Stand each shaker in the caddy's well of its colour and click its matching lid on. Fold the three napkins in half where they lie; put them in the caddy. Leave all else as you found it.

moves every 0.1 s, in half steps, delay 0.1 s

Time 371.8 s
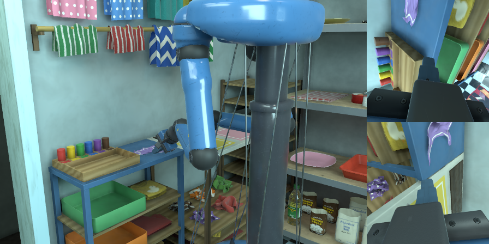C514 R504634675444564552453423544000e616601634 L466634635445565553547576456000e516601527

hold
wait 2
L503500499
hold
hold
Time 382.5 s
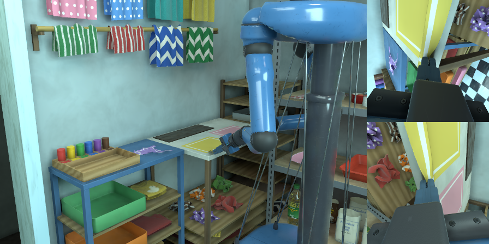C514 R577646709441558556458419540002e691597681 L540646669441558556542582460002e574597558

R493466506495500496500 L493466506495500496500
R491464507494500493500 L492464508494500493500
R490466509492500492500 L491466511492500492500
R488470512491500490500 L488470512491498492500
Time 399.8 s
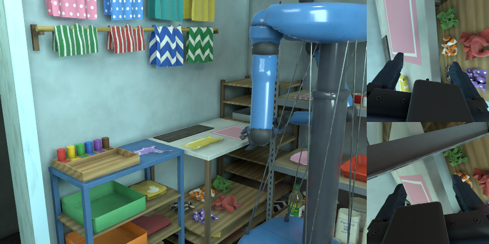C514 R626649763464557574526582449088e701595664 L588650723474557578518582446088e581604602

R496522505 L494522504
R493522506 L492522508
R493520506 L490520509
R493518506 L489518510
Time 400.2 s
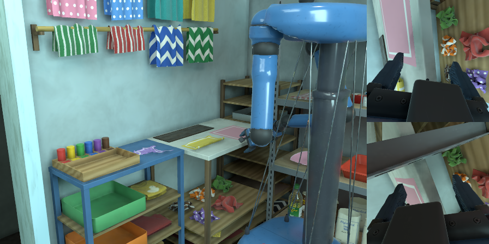C514 R625654764464557574526582449088e700597665 L586654724474557578518582446088e582604602

R493514506 L492516509
R497512503 L495510507
R500512500 L497510501
R500508500 L500508500
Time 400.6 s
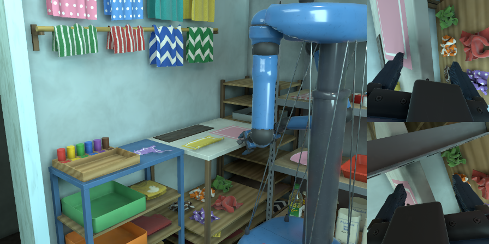C514 R624657765464557574526582449088e698598667 L585657726474557578518582446088e584605604

R500504500 L500506500
R500504500 L501504498
R500504500 L501504498
hold
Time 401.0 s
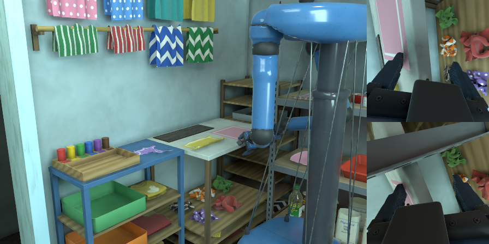C514 R624658765463557574525582449089e698598668 L585658726474557578518582446088e584605604

hold
R502504496 L502504496
R505504493 L503504493
R507502490 L505504489
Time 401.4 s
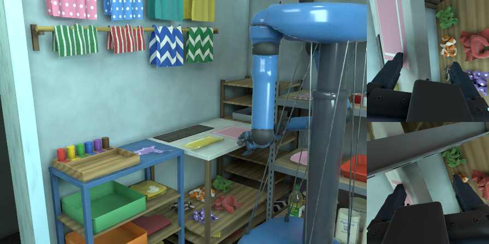C514 R624658765463556574525583450089e698598667 L585658726474557578518582446089e584605604

R508502486 L508504486
R510504482498500499500 L510502482
R512504481 L510502482
R512502481 L510504482
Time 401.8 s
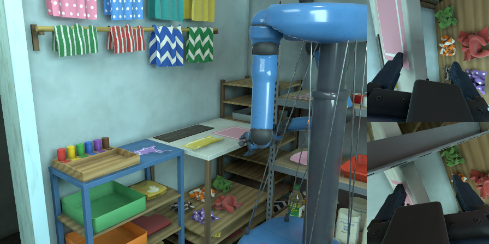C514 R625658762463557574525582449089e700597666 L587658723474557578518582446088e582604603

R512502481 L511504481
R512502481 L511502481
R512502483 L510502482
R511504485 L509504484
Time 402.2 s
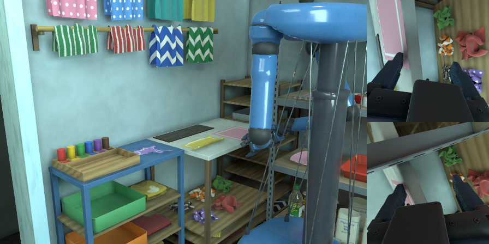C514 R628658758463557574525582449089e704595665 L589658719474557578518582446088e580603600

R508504486 L508504486
R507502488 L506504487
R507502490 L505502489
R505504493
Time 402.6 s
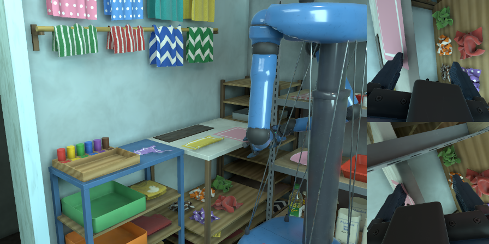C514 R629658756463557574525582449089e706594665 L590658717474557578518582446089e578603599

hold
hold
hold
R502496501498500499487 L499498502498500499487
R501490503498500499475 L498492506498500499475
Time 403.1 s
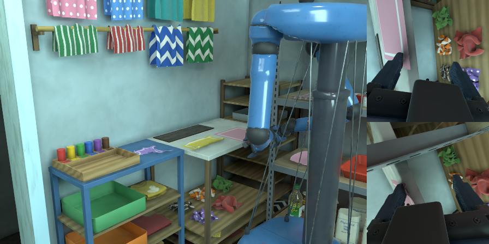C514 R629658756463557574525582449089e707593665 L591658716474557578518582446088e578603599

R498488506 L499488508
R497488507500500500464 L499486508500500500466
R497488507 L498490506
R496488505500500500465 L498496504498500499481
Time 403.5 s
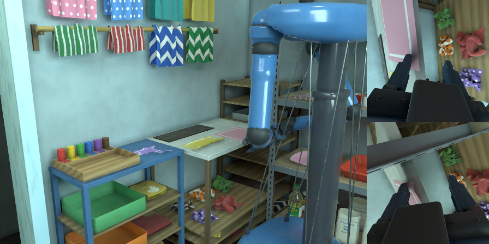C514 R629656757463557573526582449067e706593663 L590655718474557578518582446054e579603599

R498488506 L498496504
R500494504498500499482 L497500501496500500487
R500496504 L499496502
R501498503497500497489 L500500500496500498489
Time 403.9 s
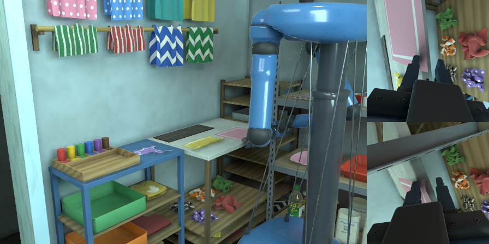C514 R628652758463556574525583449031e705593663 L590652720474556578518583446031e579603600

R500496504 L502498501
R501500503498500499492 L503500497498500499491
R501498503 L503498497498500499500
R502500501498502499494 L502502496496500498494
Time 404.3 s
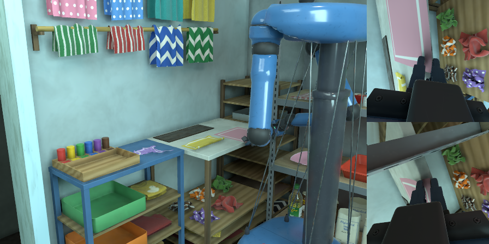C514 R628650759463556574525583450014e704594662 L590651720474556578518583447014e579603600

R502498501 L503498499
R502500501 L503500499
R501498503499500497495 L502498501
R501496503 L502494501500500500495
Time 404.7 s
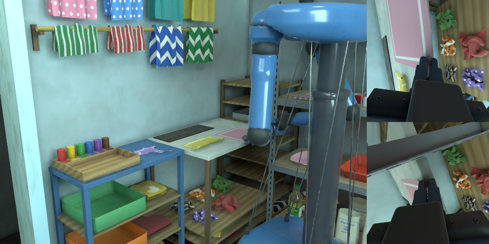C514 R628649760463557574525583449003e704594663 L590650720474557578518582446007e579603600

R502500501 L499494502500500500500
hold
hold
hold
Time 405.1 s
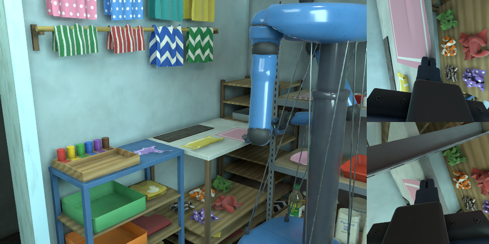C514 R628649760463557574525582449002e704594662 L591648720474557578518582446002e579603600

hold
R500496500 L499500497
R500492500 L499494497
R499482502498500499500 L497484501498500499500
R497474503 L498474504496500498500
R496470505497500497500 L496470505497500497500
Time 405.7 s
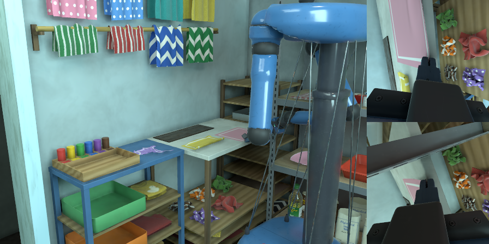C514 R628647760464558573526582448002e704594662 L590647720474558578518582445002e579603600

R495466507495500496500 L493466506497500497500
R492466508493500495500 L492466509493500495500
R489468510494500493500 L491466511492500492500
R488470512493500491500 L488468512493500491500
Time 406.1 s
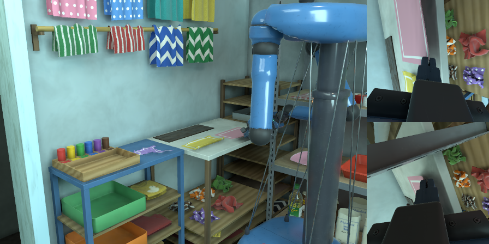C514 R626640761465561571528579446002e703595663 L589640722476561575521579442002e581603600

R488470512491500490500 L487472514491500490500
R487472514488500488500 L485474515487498490500
R485476515486500487500 L485474515488500488500
R484478517488500488500 L484476517487500485500
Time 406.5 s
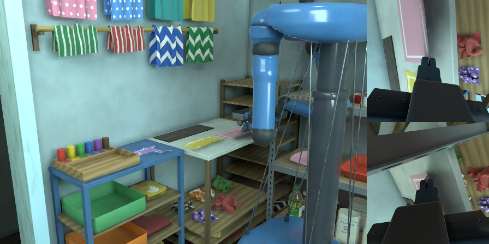C514 R624633764470568567534573440002e697599669 L586633725481568571527573437002e585605605

R483478519488500488500 L483478519486500487500
R481480518487500485500 L480480520488500488500
R480482520487500485500 L479482519488500488500
R480482520486500487500 L478484521486500487500
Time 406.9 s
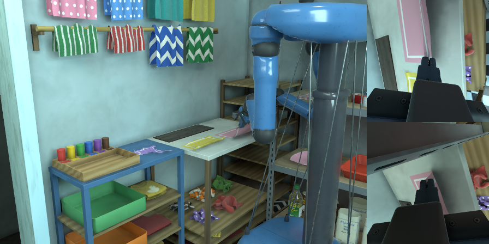C514 R620628768478577559541563434002e687604679 L582628729489576564533563430002e588607615

R480484520486500487500 L480486522486498487500
R480488522489500486500 L480488522488498488500
R479490524489500486500 L477490523488500488500
R477490523486500487500 L477492523487500485500
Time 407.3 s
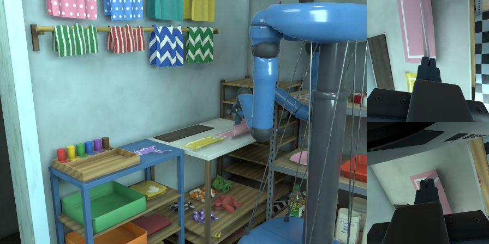C514 R615625773486585551547551428002e675607691 L578625734496583556539552424002e588607628

R477492523486500487500 L477494523487500485500
R477496523489502486500 L476494525488500488500
R477498523489500486500 L476496525488500488500
R480498520488500488500 L478498521488500488500
